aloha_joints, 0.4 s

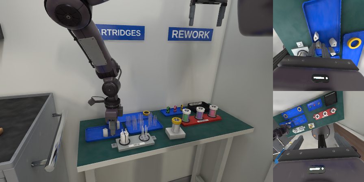R joints 153 -5 -137 100 -25 54 -160, 443 30 496, 0 0 -100, 0 -100 0, 110. L joints 42 63 -86 77 -47 -11 6, 379 422 32, 0 0 -100, 100 -5 0, 21. Torso joints 923. Base. Camera -216 367 439, 94 -8 -34, -8 -100 2
[0.742, 1.101, -1.507, 1.348, -0.815, -0.196, 0.109, 0.19, 2.677, -0.087, -2.388, 1.742, -0.445, 0.948, -2.788, 1.00, 0.923, 0.000, 0.000, 0.000]

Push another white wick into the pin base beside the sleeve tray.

[0.748, 1.111, -1.502, 1.364, -0.829, -0.197, 0.115, 0.17, 2.677, -0.087, -2.387, 1.743, -0.445, 0.947, -2.788, 1.00, 0.924, 0.000, 0.000, 0.000]
